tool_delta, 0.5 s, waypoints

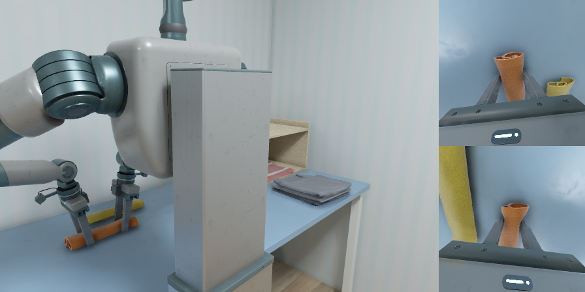R -364 547 1065, -12 98 -13, 71 -1 -71, 44. L -457 545 970, 15 98 14, -70 0 71, 60. Base. Camera 563, 0 22 98, 100 -1 0

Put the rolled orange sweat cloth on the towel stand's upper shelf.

R501500500501500500498 L500500501499500500495 B500500500
